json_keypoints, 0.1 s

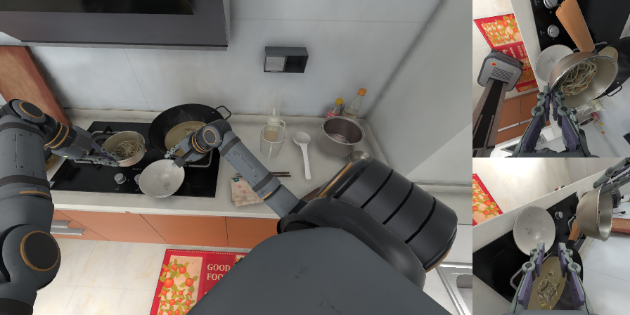R 572 -176 1027, 59 45 -67, 70 14 70, 26. L 647 -19 1078, -8 -40 -91, 61 -75 27, 2. Camera 112 -52 1570, 46 -42 -79, -67 -74 0
{"right": {"points": [501.5, -229.4, 1108.2, 556.2, -179.1, 1011.3, 588.1, -172.8, 1043.4]}, "left": {"points": [657.2, 28.9, 1187.7, 654.0, -27.5, 1081.2, 640.3, -10.7, 1075.1]}}

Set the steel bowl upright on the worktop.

{"right": {"points": [533.4, -208.0, 1150.3, 578.3, -166.7, 1044.4, 609.5, -150.7, 1073.7]}, "left": {"points": [657.2, 29.4, 1188.4, 653.4, -26.5, 1081.7, 641.3, -11.6, 1076.2]}}
